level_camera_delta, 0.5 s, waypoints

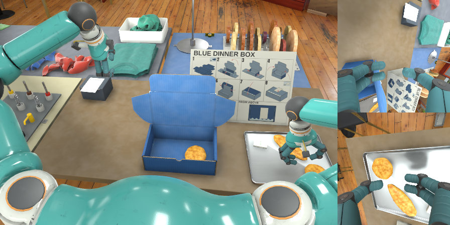R 418 738 583, 30 95 -4, -95 30 10, 40, tips 0 -29 129, 12 28 131, -12 28 131. L -218 466 792, 7 89 44, 11 -45 89, 32, tips 0 25 129, 12 -24 131, -12 -24 130. Base. Camera 805, -3 65 76, 100 5 0

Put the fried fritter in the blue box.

R519504496500500500499t500500500i500500500m500500500 L500500500500500500501t500501501i500500500m500500500 B500500500
